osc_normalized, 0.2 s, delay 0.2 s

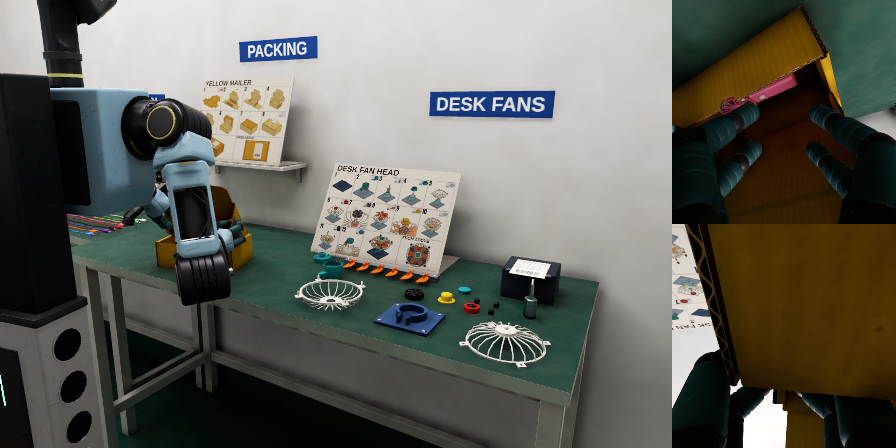R 461 -105 115, 99 4 13, -4 100 -2, 0, tips 18 -8 129, 19 5 129, -19 5 130, -19 -8 131. L 380 42 131, 67 -1 -74, 30 92 26, 40, tips 18 28 131, 19 -28 131, -19 -28 131, -19 28 131. Base. Camera -690 -818 455, 91 33 -24, 34 -94 0

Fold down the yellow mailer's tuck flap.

[0.000, 0.000, 0.000, 0.000, 0.000, 0.000, 1.00, 0.000, 0.000, 0.000, 0.000, 0.000, 0.000, 0.000, 0.000, 0.000, 0.000, 0.000, 0.000, -0.007, -0.004, 0.009, 0.005, 0.014, -0.026, 0.24, 0.000, 0.028, 0.000, 0.000, -0.031, 0.000, 0.000, -0.028, 0.000, 0.000, 0.033, 0.002, 0.000, 0.000, 0.000]
